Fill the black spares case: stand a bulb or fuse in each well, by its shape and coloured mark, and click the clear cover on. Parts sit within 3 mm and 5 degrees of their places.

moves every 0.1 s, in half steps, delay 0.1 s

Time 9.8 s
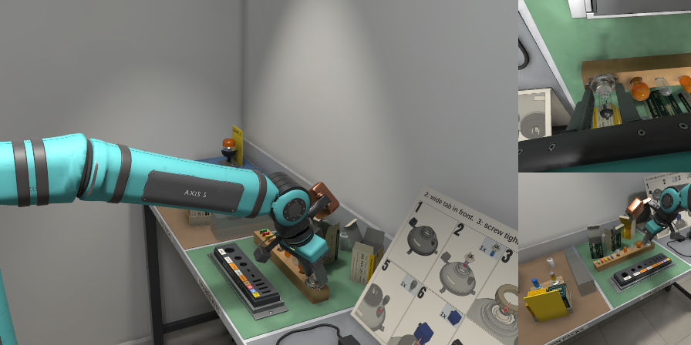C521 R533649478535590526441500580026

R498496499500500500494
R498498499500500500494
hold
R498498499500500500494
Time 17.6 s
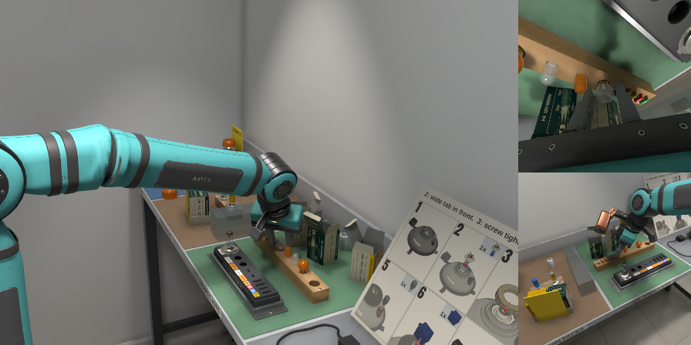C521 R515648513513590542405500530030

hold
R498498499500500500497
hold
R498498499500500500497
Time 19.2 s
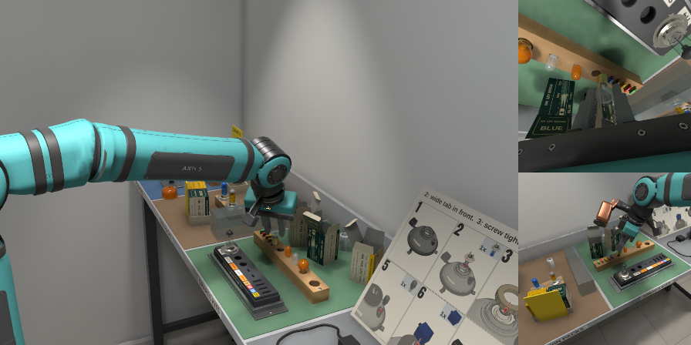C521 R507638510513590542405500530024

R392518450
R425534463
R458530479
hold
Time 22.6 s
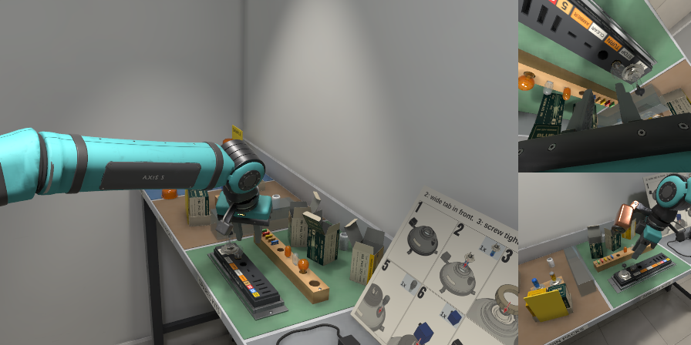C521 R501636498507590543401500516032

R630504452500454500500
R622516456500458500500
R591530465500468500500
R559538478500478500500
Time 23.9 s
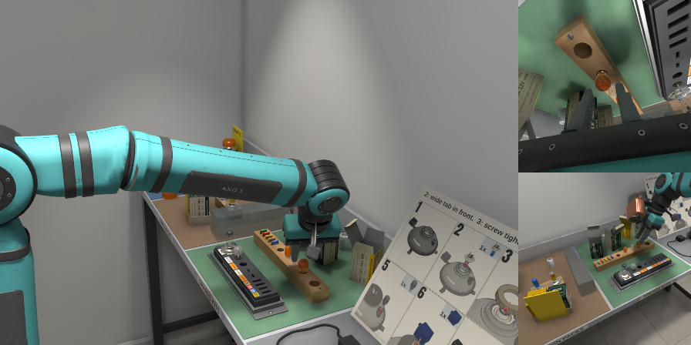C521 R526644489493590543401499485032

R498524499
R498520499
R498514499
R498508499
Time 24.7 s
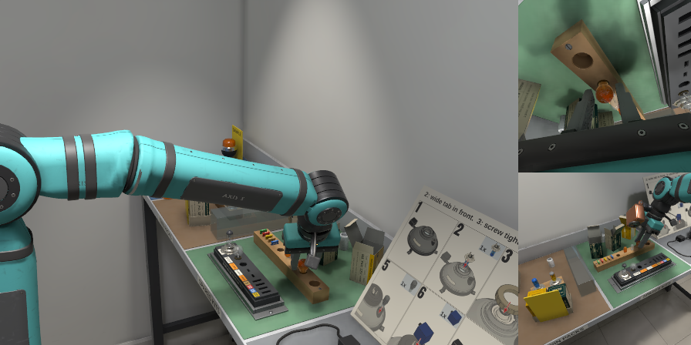C521 R526648489493590543401499485032

hold
R498498499500500500497
hold
R498498499500500500497
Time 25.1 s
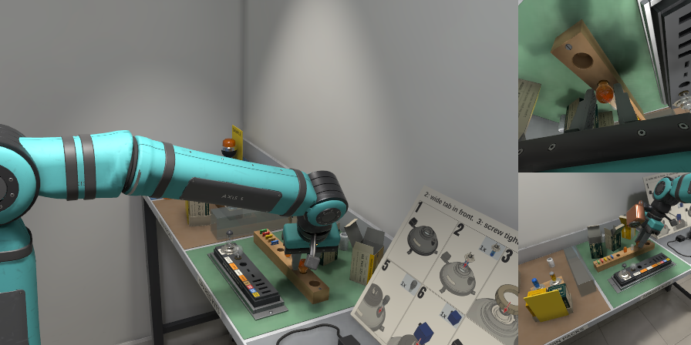C521 R526648489493590543401500485027

hold
R498498499500500500497
hold
R498492499500500500497
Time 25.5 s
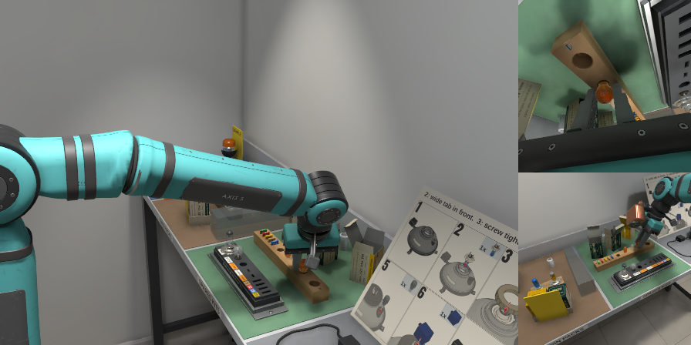C521 R526648489493590543401499485024

R498482499
R496468499501500498497
R493458499
R473456505
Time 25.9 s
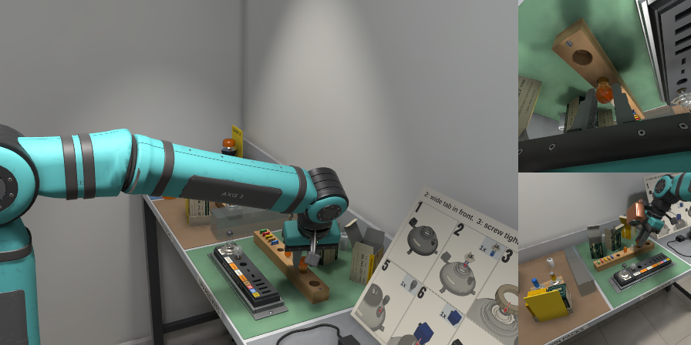C521 R526645489494590544401500485024

R441460510
R406472515
R380482520
R371490521
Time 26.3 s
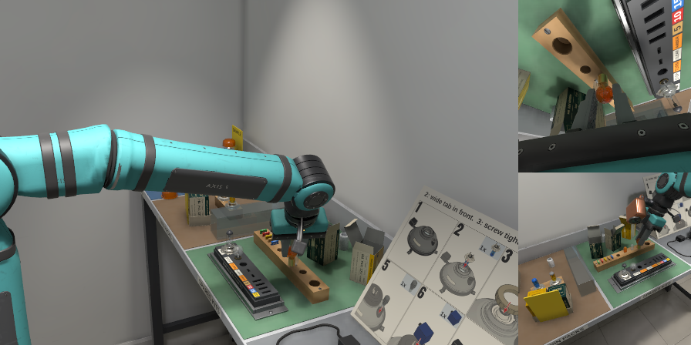C521 R512640492494590544401500486024

R369498521
R384504518
R410510513
R440510508
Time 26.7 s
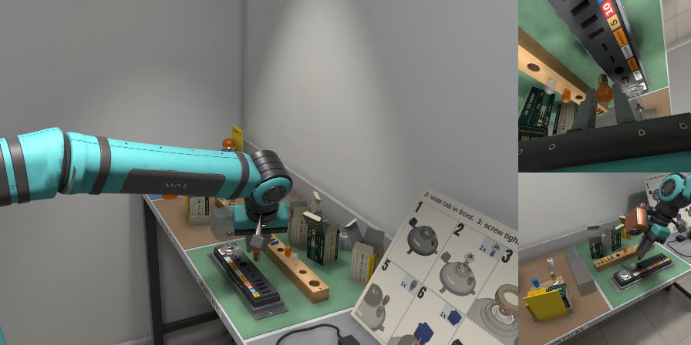C521 R496640494494590544401501486024

R466508504499500502500
hold
hold
R498498499
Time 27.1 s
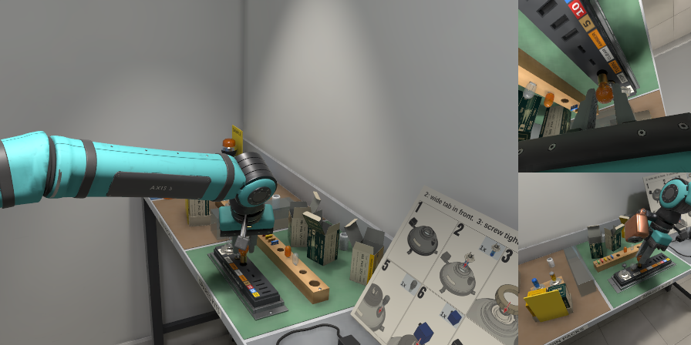C521 R493642495493590543401500486024

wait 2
R498502499
R498506499
R498512499
R498516499
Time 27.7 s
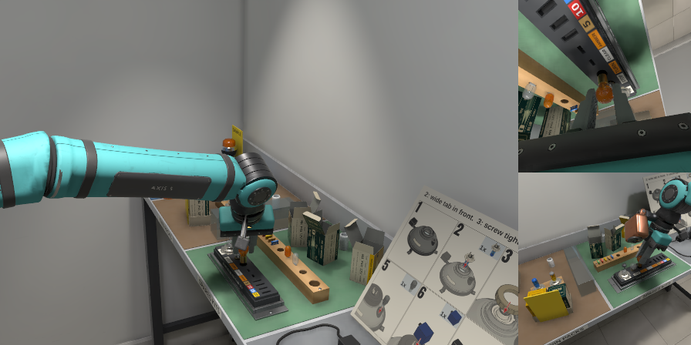C521 R493643495493590543401500486024

R498518499
R498518499
R498516499
R498512499
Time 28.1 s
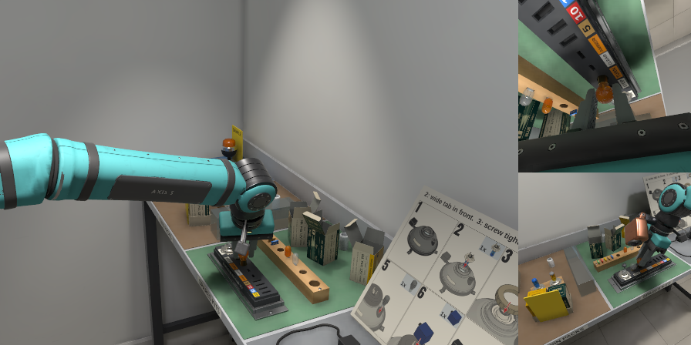C521 R493646495493590543401500486024

R501506498
R504502498
R505500497
R502500497
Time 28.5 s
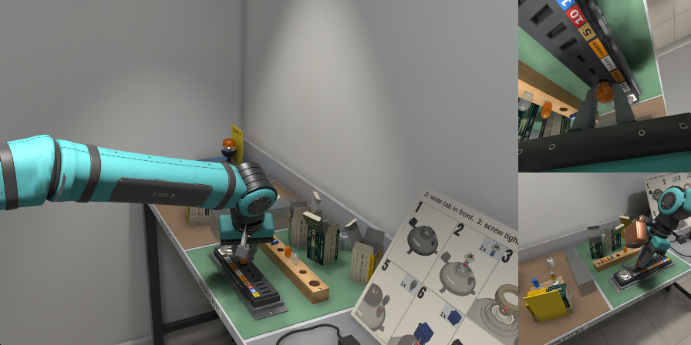C521 R493647495493590543401500485024

R498502499
hold
hold
hold
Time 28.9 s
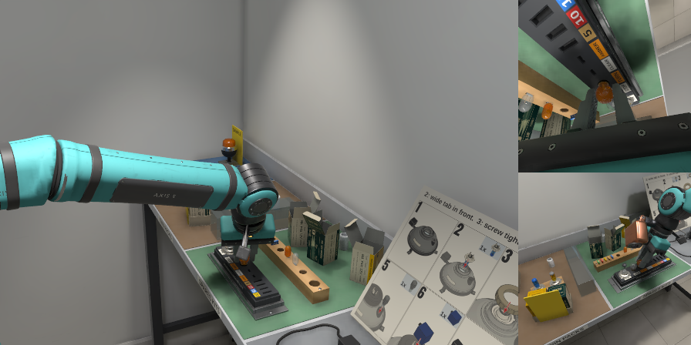C521 R493647495493590543401499485024

R497500500501500498508
hold
hold
R497496498500500500500
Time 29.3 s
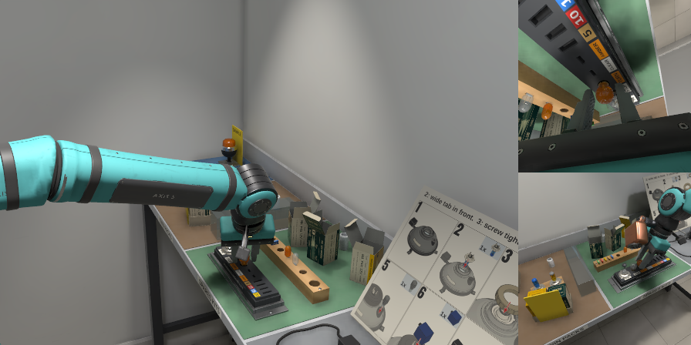C521 R493647495494590543401500486032

R498494499
R498482499
R503466500
R516442505500504500500
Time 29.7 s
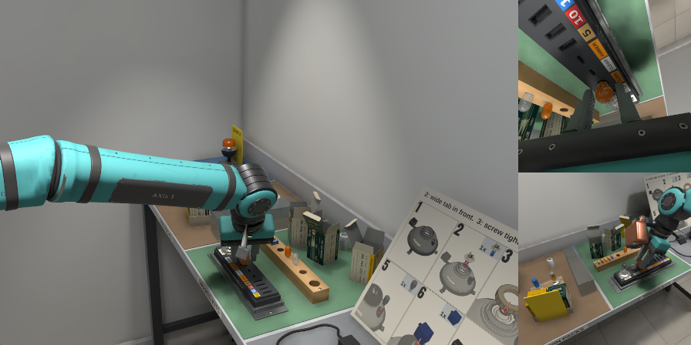C521 R493646495493590543401500485032

R537426514500510500500
R572436529500518500500
R602460542500524500497
R620492549500526500500
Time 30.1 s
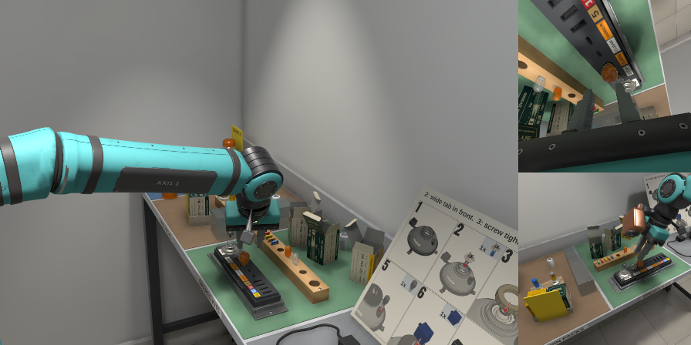C521 R501636498496590543400500493028

R620514549501526498497
R591532536501520498500
R555542521501514498497
R525534507
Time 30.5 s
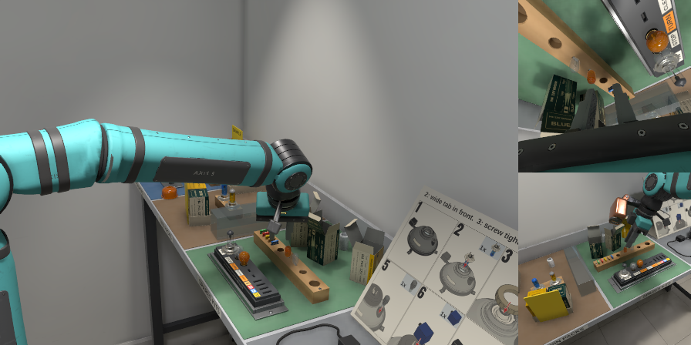C521 R517640505501590544400499504022

hold
R501506498
hold
hold
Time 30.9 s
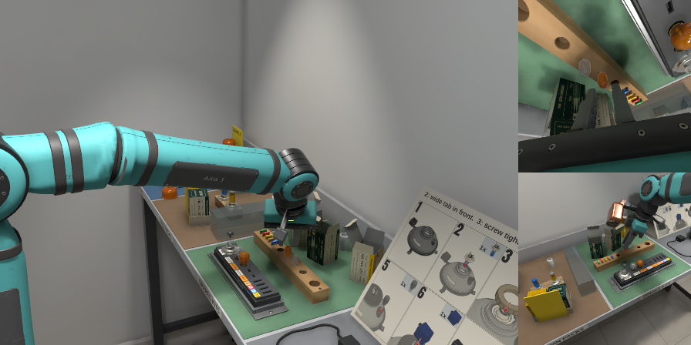C521 R519643505502590544400500506022

hold
R498514499
R498528499500502500500
R498536499
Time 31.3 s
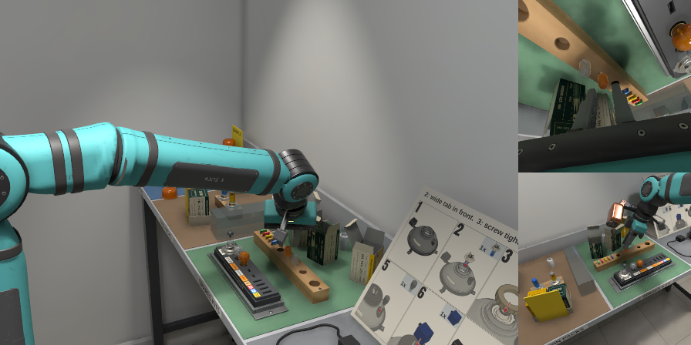C521 R519645505503590544400500506022

R498530499
R497518498
hold
hold
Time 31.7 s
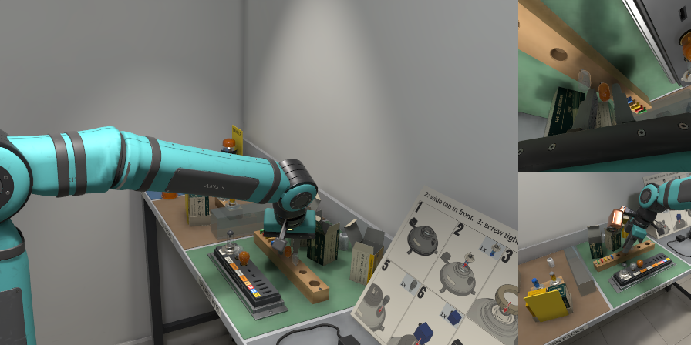C521 R519649505503590544400500507022

hold
R498498499500500500490
hold
hold
hold
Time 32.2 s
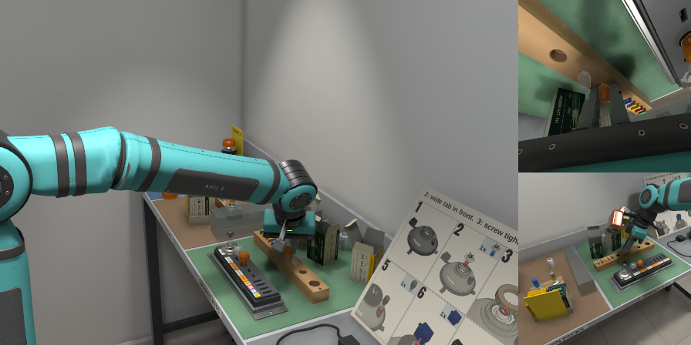C521 R518649505503590544400500507015

R500496497
R500486497
R497474495
R481464479
R461460459
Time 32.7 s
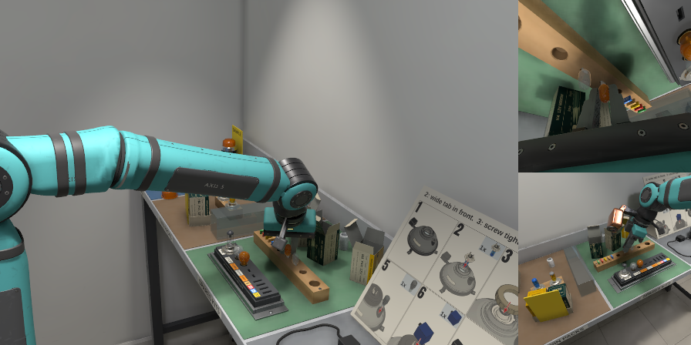C521 R518646504503590544400500507015

R438466433
R423476414
R416490406
R415500407
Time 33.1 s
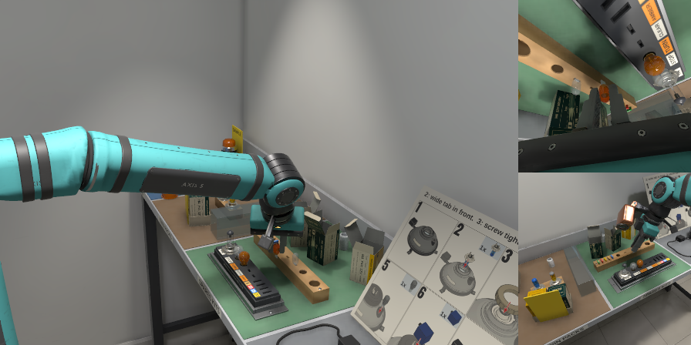C521 R507642492503590544400500507015

R432510425
R450516447
R472516470
hold
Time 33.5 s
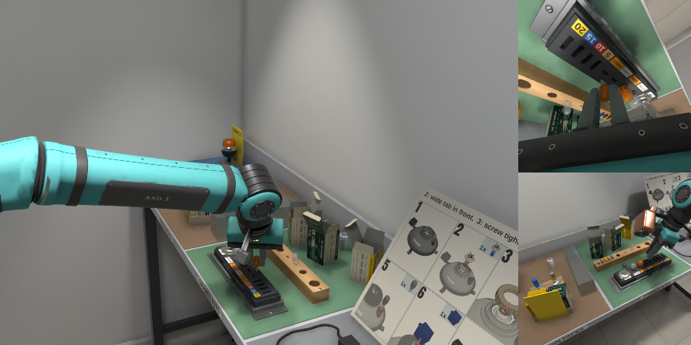C521 R499644484503590544400500507015

hold
R497498498
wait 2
R498500499
R498502499
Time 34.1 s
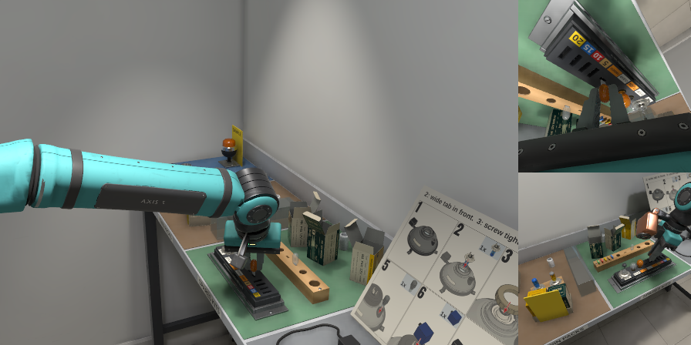C521 R499645483503590544400500507015

R498510499
R498518499
R498516499
hold
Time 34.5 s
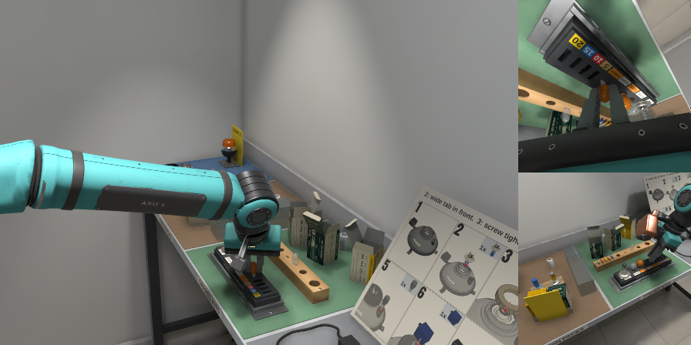C521 R499647483503590544400500507015

hold
hold
hold
R498498499500500500508
hold
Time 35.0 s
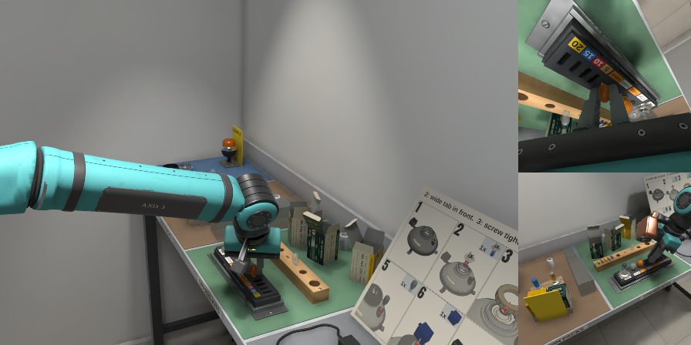C521 R499648483503590544400500507023

hold
hold
R498492499
R498480499
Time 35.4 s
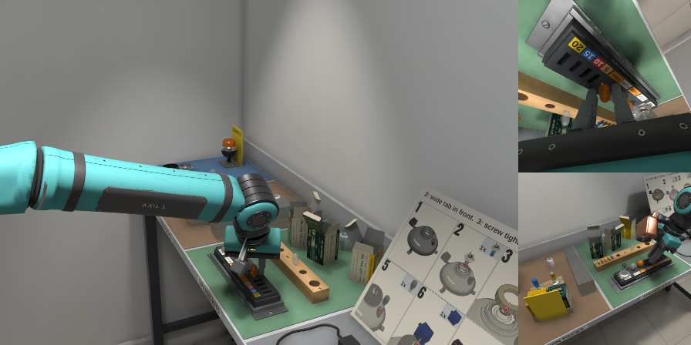C521 R499648483503590544400500507023

R503458502500496500500
R512436507500488500500
R531430519500478500500
R555446533500466500500
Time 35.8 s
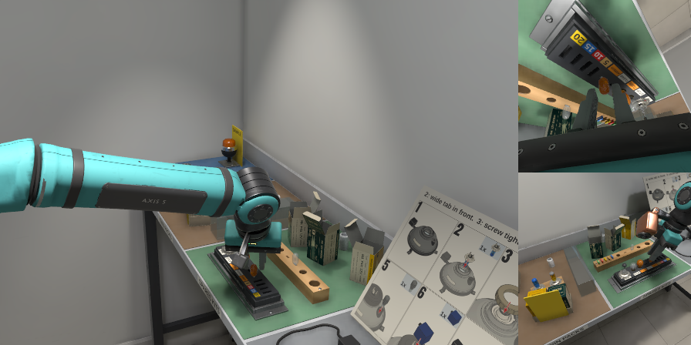C521 R500642483501590544400500504023

R574468546500458500500
R584486551500454500500
R587500551500454500500
R586512550501456498500
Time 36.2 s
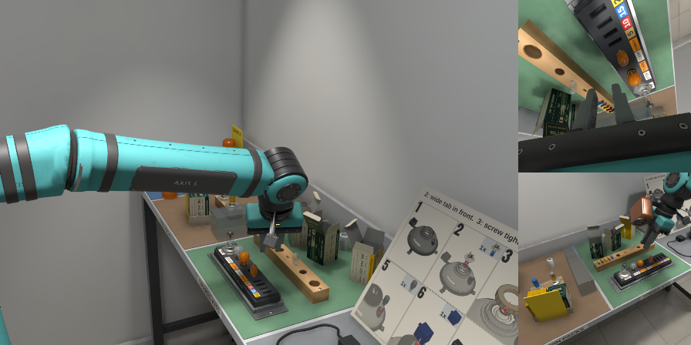C521 R511636490492590543402500482023

R572526541501462498500
R549536528501470498500
R524534514500480500500
R509522505
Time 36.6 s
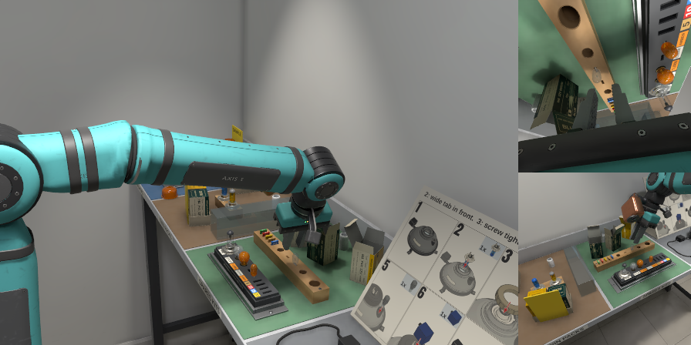C521 R521641496484590541407500463023

hold
hold
hold
hold
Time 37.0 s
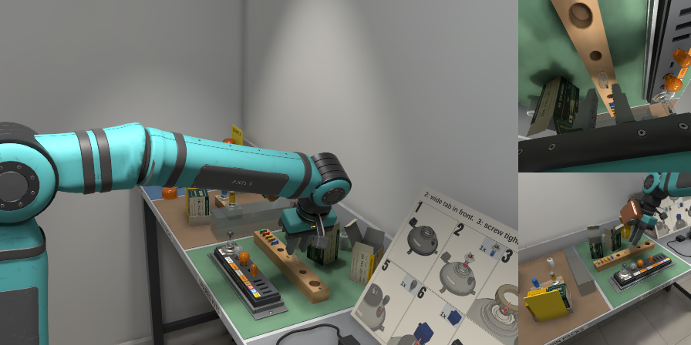C521 R522643497483590540408500460023

R498514499
R498530499
R498536499
R498532499
hold
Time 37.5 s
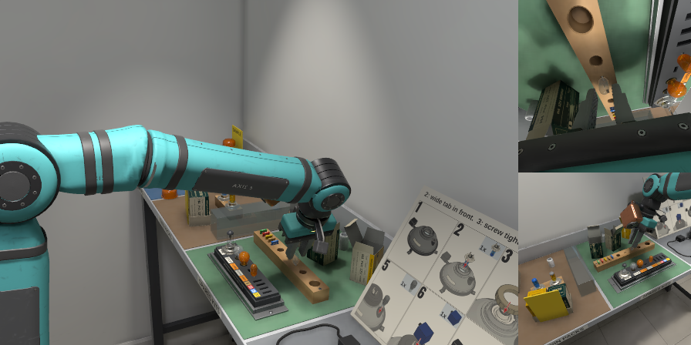C521 R522647497482590540408500460023

hold
hold
hold
R498498499500500500490
hold
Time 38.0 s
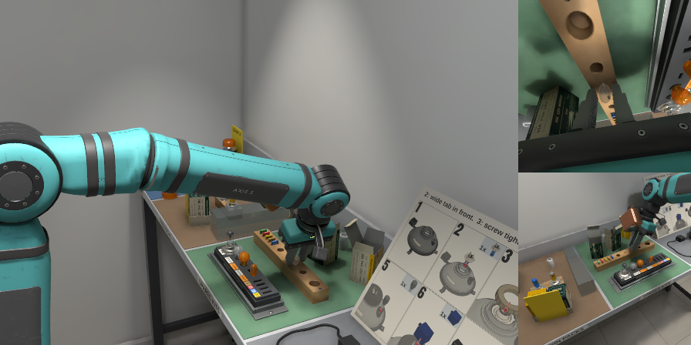C521 R522649497483590540408500460023

hold
hold
R498496499
R498486499
R494476498
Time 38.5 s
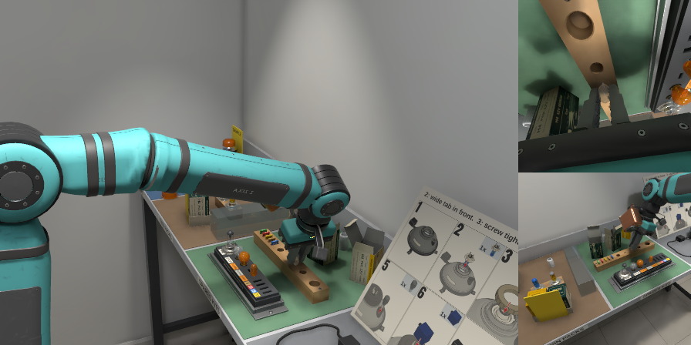C521 R522649497482590540408500460015

R476464491
R451460484
R421466474
R398478465
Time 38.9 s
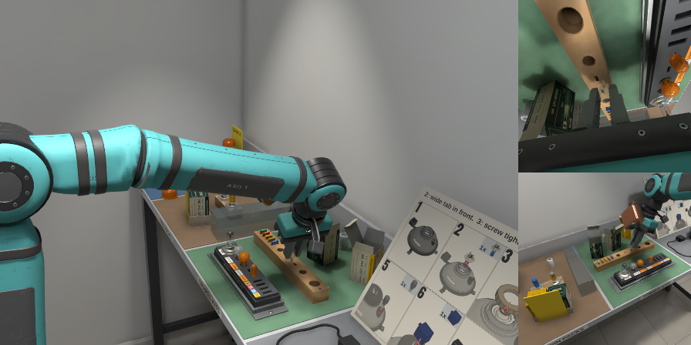C521 R517644495483590540408500460015

R386490461
R387500462
R408508471
R435516479
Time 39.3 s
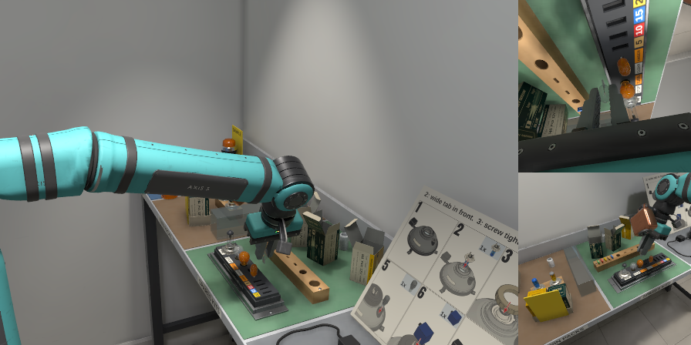C521 R499643489483590540408500460015

R464514487
hold
R492502497
hold
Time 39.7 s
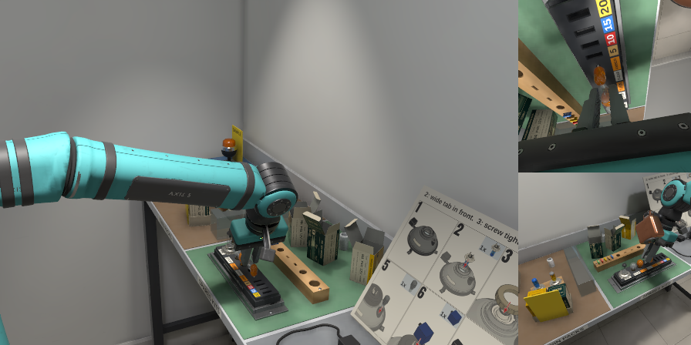C521 R496645488483590540408500460015

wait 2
R498508499
R498518499
R498520499
hold
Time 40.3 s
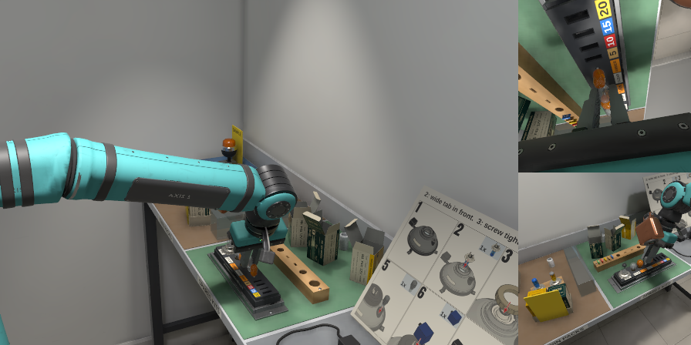C521 R496647488482590540408500460015

hold
hold
hold
hold
hold
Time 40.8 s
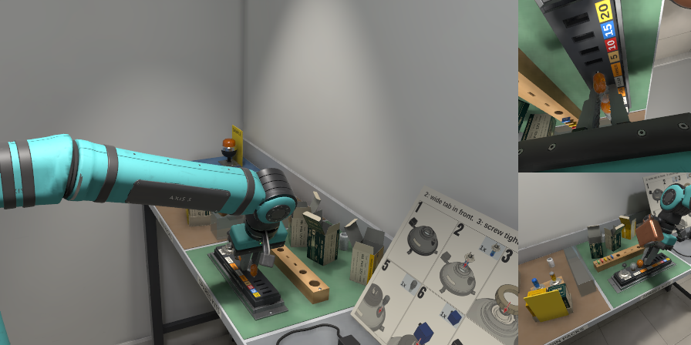C521 R496648488482590540408500460015

hold
hold
R498498499500500500508
hold
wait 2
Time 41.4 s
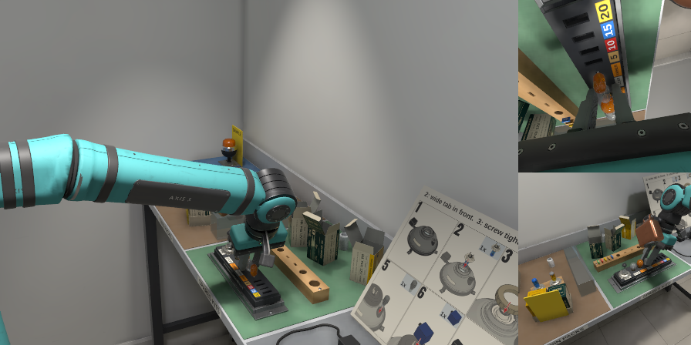C521 R496648488482590540408500460023

R498490499
R498476499
R500462500500506500500
R502456504500518500500
R503460510500530500500
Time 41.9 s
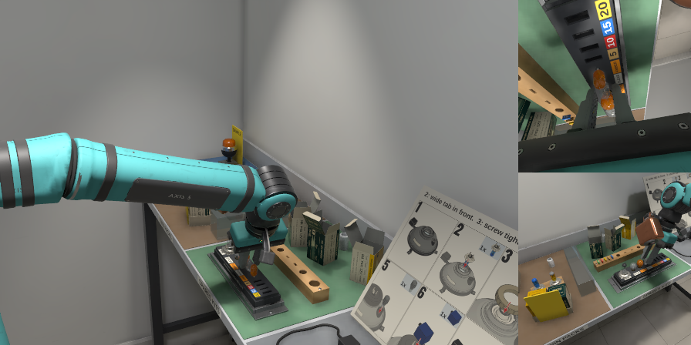C521 R496645488483590540408500461023

R506470518500542500500
R507478521500548500503
R509484525501552498500
R510488523501554498500
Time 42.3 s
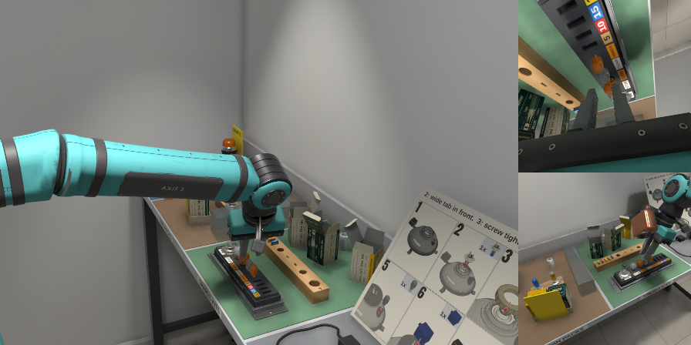C521 R497640491493590543401499485026

R509490525501554498500
R509492525500554500500
R508494522498554499500
R508494522501552498500
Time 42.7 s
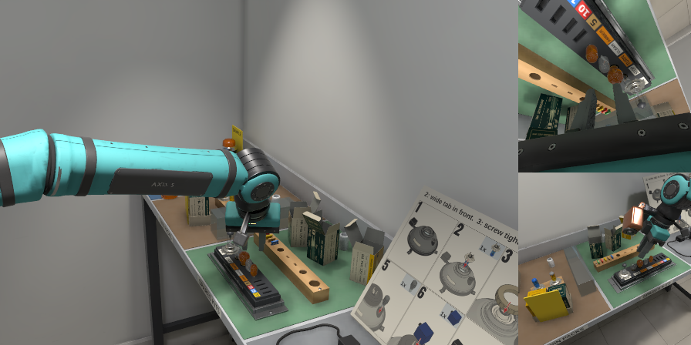C521 R499639495504590543401499511026

R507494521501552498500
R507494521501552498500
R508496519500554500500
R508496519500554500500
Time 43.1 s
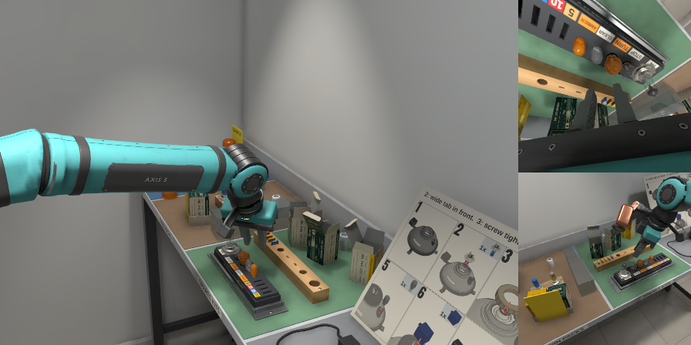C521 R500639498516590540407500538026

R508496519501554498500
R507496521500552497500
R508496519500552497500
R507496521500552500500
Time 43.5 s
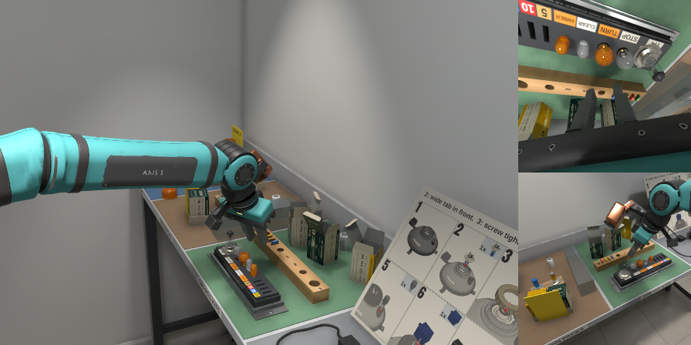C521 R502639502528590532424500565026

R508496519500554500500
R506498518500554500500
R506498518500554500500
R506498518500554500500
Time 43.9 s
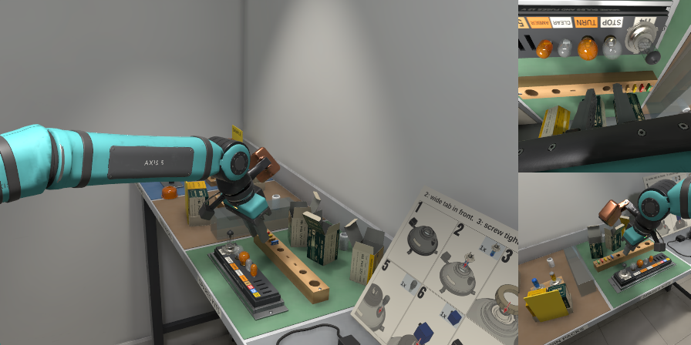C521 R503638505536591523446500584026

R506498518501554498500
R506498518501554498500
R506500518500554500500
R506498518500554500500
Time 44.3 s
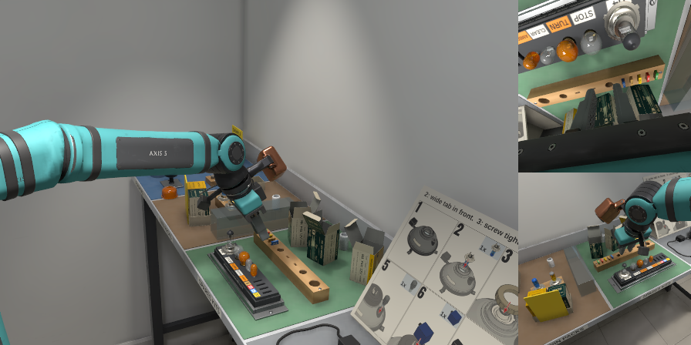C521 R504639508541590512472500596026

R506498518500552500500
R506498518498552499500
R508500519498552499500
R508500519500554500500
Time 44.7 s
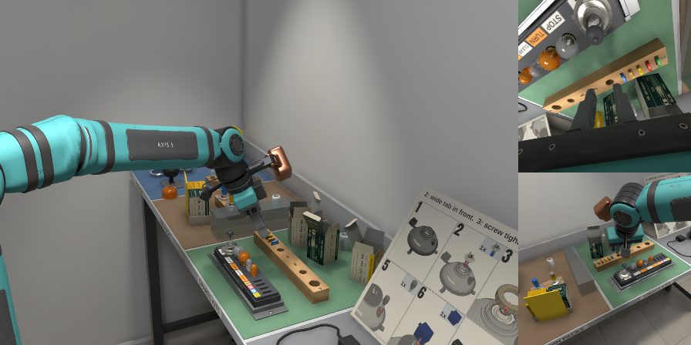C521 R505639511543590500500500600026

R508502519500554500500
R506500518500554500500
R506502518500554500500
R508502519500552500500
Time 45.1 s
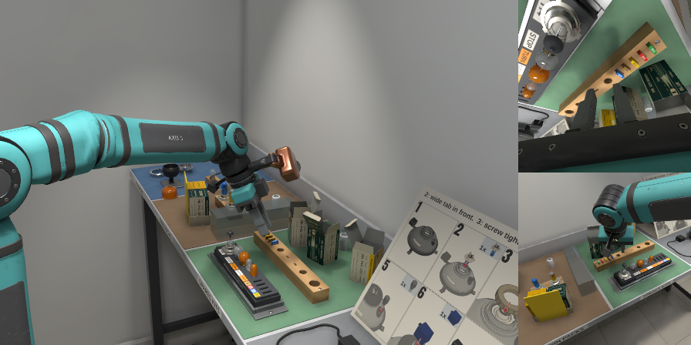C521 R506639514541591489525500597026

R508504519500552500500
R508504519500552500500
R508506519500554500500
R508508519500554500500
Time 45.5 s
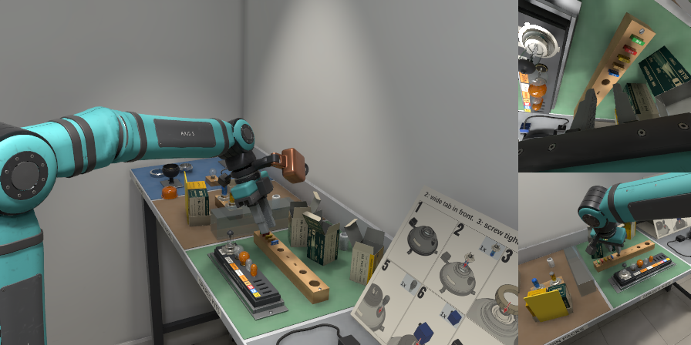C521 R508640517536591477554500584026

R508510519500554500500
R508514519499552502500
R506516518499552502500
R506522515499552502500
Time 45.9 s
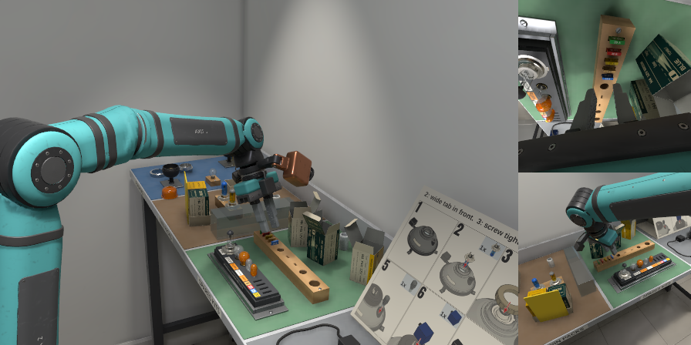C521 R509642520529591469573500568026

R504524511498552499500
R501524506500544500500
R500516503
R498506499500514500500
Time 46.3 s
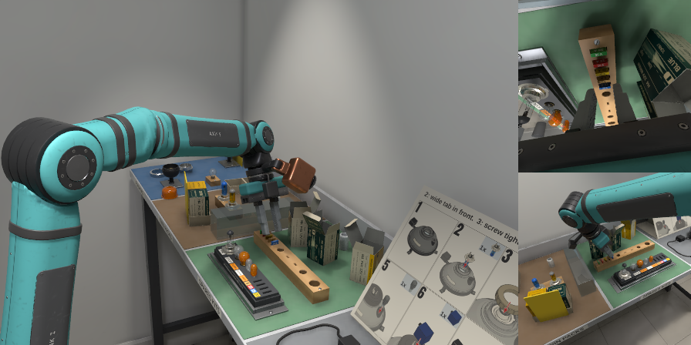C521 R510647522519591462589500545026

hold
hold
hold
R500510497
R500520497
